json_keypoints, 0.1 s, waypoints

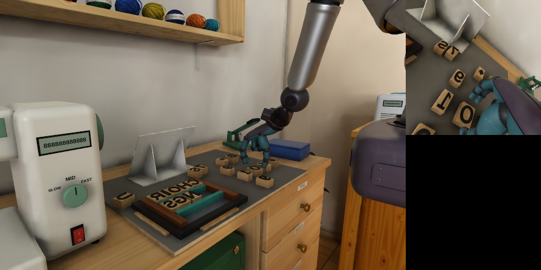R 482 -145 813, 0 0 -100, 100 -2 0, 52, tips 15 13 124, 24 80 126, 6 80 126, -10 40 66, -21 39 60. Base. Camera 63 521 1062, 69 -70 -20, -72 -70 -1
{"arm": {"points": [481.5, -145.2, 932.8, 445.5, -144.9, 812.8, 517.7, -146.1, 812.9], "thumb": [15.1, 13.1, 124.5], "index": [23.6, 80.4, 125.5], "middle": [6.3, 80.3, 125.8], "ring": [-9.8, 40.0, 65.9], "little": [-21.5, 39.2, 59.6]}, "base": [0.0, 0.0, 0.000]}

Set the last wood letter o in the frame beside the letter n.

{"arm": {"points": [481.4, -146.8, 931.3, 445.8, -146.7, 811.2, 517.7, -148.0, 811.4], "thumb": [15.3, 13.0, 124.5], "index": [23.6, 80.6, 125.6], "ring": [-9.8, 39.9, 65.2], "little": [-21.6, 39.3, 58.6]}, "base": [0.0, -0.3, 0.000]}
